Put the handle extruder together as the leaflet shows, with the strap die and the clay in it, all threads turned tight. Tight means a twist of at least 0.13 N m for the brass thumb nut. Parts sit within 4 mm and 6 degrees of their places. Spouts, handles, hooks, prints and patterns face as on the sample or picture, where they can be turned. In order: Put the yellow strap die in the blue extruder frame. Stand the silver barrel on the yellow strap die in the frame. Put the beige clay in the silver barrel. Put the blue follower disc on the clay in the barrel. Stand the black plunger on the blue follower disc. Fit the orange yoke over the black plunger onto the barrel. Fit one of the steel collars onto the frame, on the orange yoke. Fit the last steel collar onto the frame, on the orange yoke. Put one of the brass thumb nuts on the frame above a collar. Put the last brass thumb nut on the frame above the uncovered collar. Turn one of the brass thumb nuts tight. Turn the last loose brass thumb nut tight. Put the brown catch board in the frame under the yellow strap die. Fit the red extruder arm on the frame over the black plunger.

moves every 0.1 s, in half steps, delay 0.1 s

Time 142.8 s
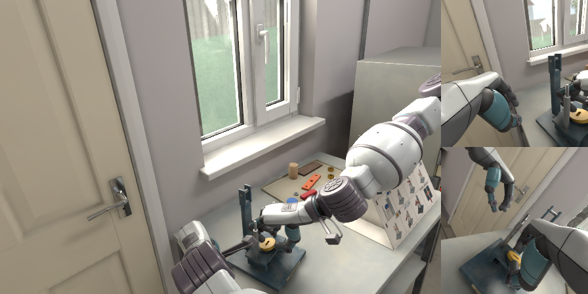C525 R519647403474595517412469536012t525534632i527578634m508554583e650563441 L480635387516588545555530422019t522462653i530422654m506422655e541595243

Rt500505499m500501497
Rt499502501i499504502m500500508
Rt499501501m500500508
Rm500501508
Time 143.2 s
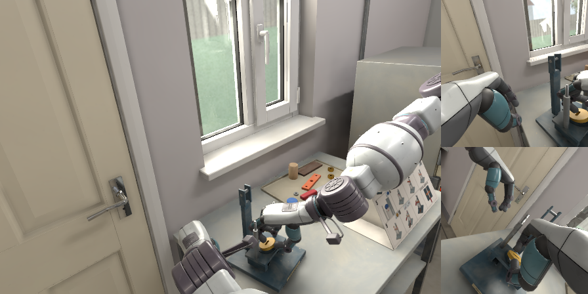C525 R519646403474595517412469536012t525535633i526580635m508554590e650563441 L480635387516588545555530422019t522462653i530422654m506422655e541595243

Rm500501504
hold
Rt498501500
hold
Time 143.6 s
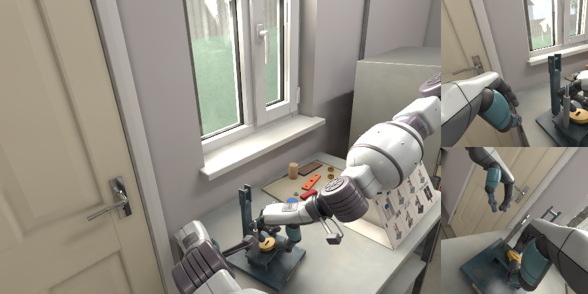C525 R519646403474595517412469536013t525534633i526581635m508555592e650563441 L480635387516588545555530422019t522462653i530422654m506422655e541595243

hold
Rt499502500
hold
R500504500t500503500
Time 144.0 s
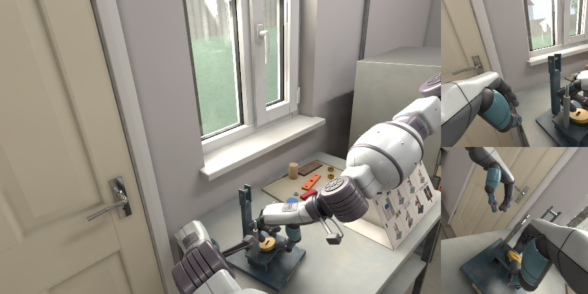C525 R519646403474595517412469536014t523534634i526581635m508555592e650563441 L480635387516588545555530422019t522462653i530422654m506422655e541595243

R502506499
R503508498t500504500
R503506498
hold
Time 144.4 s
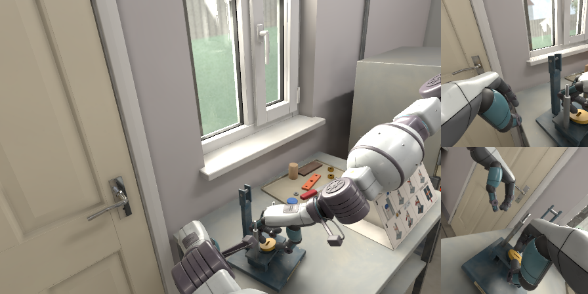C525 R520648402474595517412469536011t524537634i526581635m508555592e651563441 L480635387516588545555530422019t522462653i530422654m506422655e541595243

Rt500501499
hold
hold
Rt501500500
